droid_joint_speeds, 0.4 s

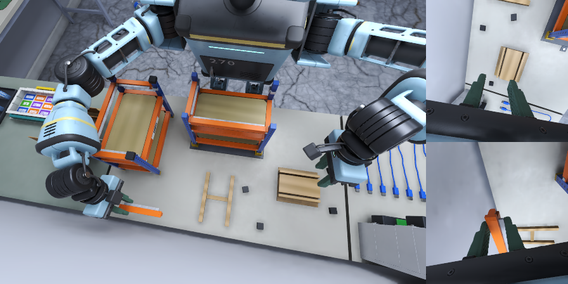R joints 116 38 -91 64 -79 73 -68, 667 -263 192, 21 28 -94, -97 -3 -22, 26. L joints 148 54 -105 109 -77 89 -35, 486 277 327, 20 0 -98, -98 -3 -20, 39. Torso joints 434. Base. Camera 624 44 834, -33 -11 -94, -19 98 -5

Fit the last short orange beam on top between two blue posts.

[0.09, 0.05, 0.01, 0.41, -0.02, 0.09, 0.12, 1.00, -0.19, -0.10, -0.08, -0.04, -0.17, -0.22, 0.61, 0.66, 0.000, 0.000, -0.002, 0.000]
